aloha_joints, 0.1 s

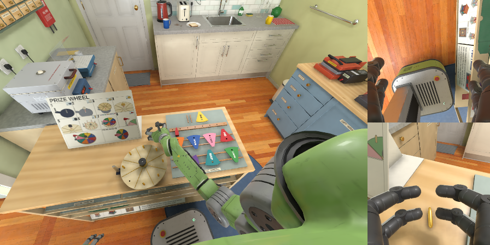R joints -20 -13 29 78 161 38 -87, 627 -7 913, 86 20 -47, 23 -97 0, 18, tips 18 -17 131, 18 17 130, -18 17 131, -18 -17 131. L joints 69 -15 -7 103 151 96 -115, 164 427 685, 0 0 -100, 95 -30 0, 126, tips 18 74 147, 18 -74 147, -18 -74 147, -18 74 147. Torso joints 770. Base. Head -20 52. Camera 102 10 1613, 58 -23 -79, -34 -94 2
[1.197, -0.261, -0.119, 1.800, 2.632, 1.673, -2.012, 1.00, 0.018, 0.074, 0.147, 0.018, -0.074, 0.147, -0.018, -0.074, 0.147, -0.018, 0.074, 0.147, -0.344, -0.222, 0.500, 1.368, 2.801, 0.660, -1.524, 0.15, 0.018, -0.017, 0.131, 0.018, 0.017, 0.130, -0.018, 0.017, 0.131, -0.018, -0.017, 0.131, 0.770, 0.000, 0.000, 0.000, -0.348, 0.910]

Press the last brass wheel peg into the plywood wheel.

[1.197, -0.261, -0.119, 1.800, 2.632, 1.673, -2.013, 1.00, 0.018, 0.074, 0.147, 0.018, -0.074, 0.147, -0.018, -0.074, 0.147, -0.018, 0.074, 0.147, -0.340, -0.218, 0.498, 1.364, 2.808, 0.656, -1.528, 0.15, 0.018, -0.018, 0.131, 0.018, 0.018, 0.130, -0.018, 0.017, 0.131, -0.018, -0.017, 0.131, 0.770, 0.000, 0.000, 0.000, -0.348, 0.910]
